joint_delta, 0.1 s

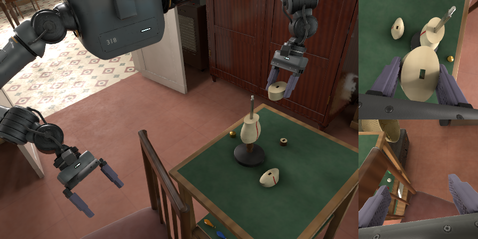R joints 16 68 -24 118 -43 -23 -98, 531 -304 230, 67 30 -68, 41 -91 0, 94. L joints 112 67 -120 100 -59 25 -131, 494 333 270, 9 -44 -89, -98 -20 0, 56. Torso joints 470. Base. Camera 1032 -280 820, -71 31 -63, 49 86 -12

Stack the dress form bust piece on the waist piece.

R500500500500500499500500 L532517529560465492556488 B500500500
